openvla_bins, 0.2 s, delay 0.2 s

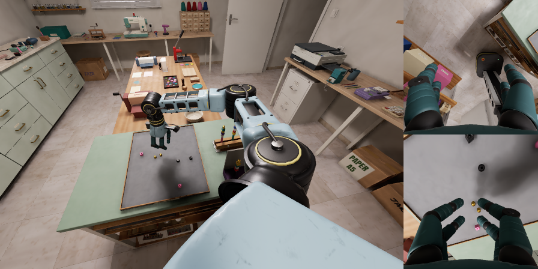R -183 43 680, -3 70 72, -18 70 -69, 23, tips 19 -20 131, 19 20 131, -19 19 131, -19 -19 131. L -470 278 91, 0 70 72, 58 -58 57, 112, tips 19 66 131, 19 -66 131, -19 -66 131, -19 66 131. Base. Head -54 46. Camera 618, 0 -69 -72

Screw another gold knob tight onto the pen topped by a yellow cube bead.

117 140 136 128 119 120 52 128 128 128 128 128 128 128 128 128 128 128 128 128 128 128 128 128 128 255 128 128 128 128 128 128 128 128 128 128 128 128 128 128 128 128 128
